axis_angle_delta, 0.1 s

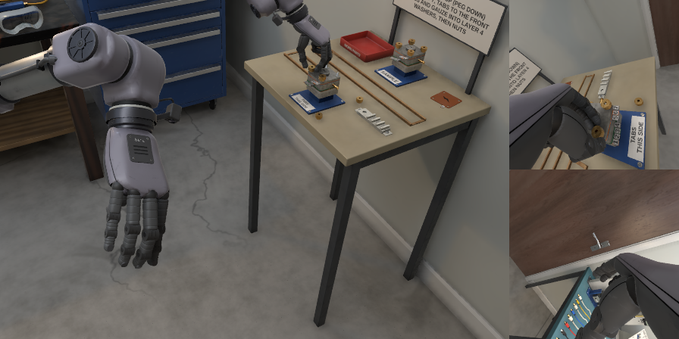R 338 -368 291, -13 -48 -87, 90 -42 10, 96, tips 15 -12 123, 26 105 124, 5 106 125, -16 106 122, -40 102 103. L 218 492 107, -1 0 -100, -98 -21 1, 20, tips 15 -29 124, 22 -65 125, 5 -65 125, -11 -40 66, -27 -38 59. Base. Camera 701 -662 797, -37 65 -66, 86 52 3

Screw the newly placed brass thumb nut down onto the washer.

right position: 0.0 0.0 0.0; thumb: 0.0 0.0 0.0
left position: 0.2 0.0 -0.1; rotation: 0.00 -0.01 1.00 21.8; gripper: 2.0; thumb: 0.0 0.0 0.0; index: 0.0 0.0 0.0; middle: 0.0 0.0 0.0; ring: 0.0 0.0 -0.1; little: 0.0 0.0 0.0
